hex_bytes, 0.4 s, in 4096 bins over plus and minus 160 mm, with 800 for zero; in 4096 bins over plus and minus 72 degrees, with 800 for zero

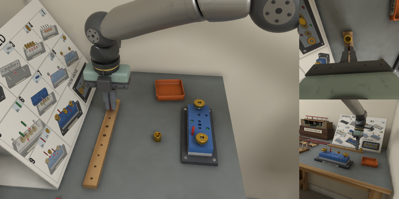R -106 494 566, 0 100 0, 100 0 -10, 5. Base. Camera 532, 0 64 77, 100 0 0

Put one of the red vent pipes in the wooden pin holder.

800800800800800800D27800800800
